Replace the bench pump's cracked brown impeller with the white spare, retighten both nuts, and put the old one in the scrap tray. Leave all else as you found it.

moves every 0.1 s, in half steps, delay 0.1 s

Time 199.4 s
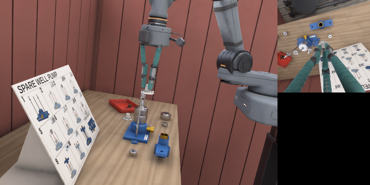C513 R512537465500600500537500407017e566446478

R497490604
R496494601500500500500
R496498597
R497510581
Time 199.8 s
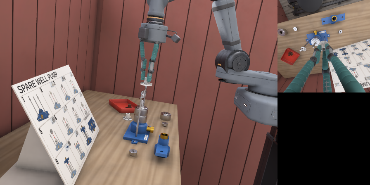C513 R511536484500600499537500407017e567445490

R498522562
R498532535
R499534515
R500528504
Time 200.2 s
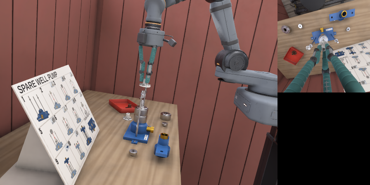C513 R511543493500600500537500407017e565446495

R499520502
R500516500
R500512500
R501508498
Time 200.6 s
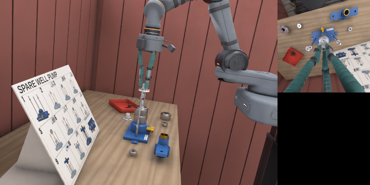C513 R511546493500600500537500407017e564447495

hold
hold
hold
R500512500
R500526500
